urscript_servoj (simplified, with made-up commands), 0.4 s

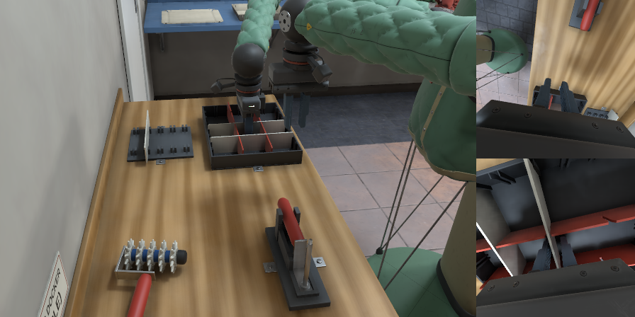R joints 104 23 -106 109 -81 76 -107, 666 64 878, 0 0 -100, 19 -98 0, 20. L joints -40 116 54 129 112 -86 -22, 563 319 1043, 0 0 -100, 98 20 0, 20. Torso joints 540. Camera 645 1129 1436, 4 -86 -52, -100 -5 1
right: servoj([1.8159, 0.3961, -1.8452, 1.9108, -1.4169, 1.3295, -1.8716])
right: rq_move(208)
left: servoj([-0.6904, 2.0215, 0.9338, 2.2504, 1.9499, -1.5000, -0.3764])
left: rq_move(210)
set_torso([0.540])

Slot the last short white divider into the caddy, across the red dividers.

right: servoj([1.8515, 0.4006, -1.8315, 1.9143, -1.3853, 1.3427, -1.8290])
left: servoj([-0.6886, 2.0191, 0.9338, 2.2547, 1.9485, -1.5000, -0.3739])
set_torso([0.542])
